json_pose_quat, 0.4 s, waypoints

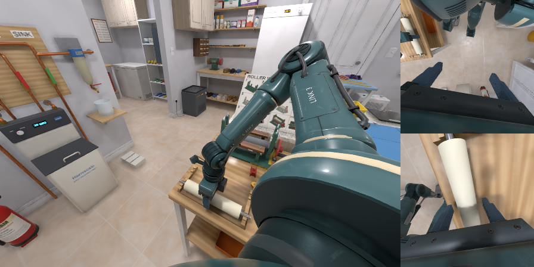R 289 -259 40, 0 1 -100, 38 -93 0, 67. L 260 124 418, 0 0 -100, 0 100 0, 110. Base. Head -39 34. Camera 99 -55 510, 64 -51 -57, -62 -78 0
{"right": {"position": [0.289, -0.259, 0.040], "rotation": [0.003, -0.981, -0.193, -0.001], "gripper": 0.067}, "left": {"position": [0.260, 0.124, 0.418], "rotation": [0.000, 0.000, 1.000, 0.000], "gripper": 0.110}, "base": [0.000, 0.000, 0.000], "head": [-0.674, 0.601]}

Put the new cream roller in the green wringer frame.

{"right": {"position": [0.289, -0.259, 0.031], "rotation": [0.003, -0.981, -0.192, -0.003]}}
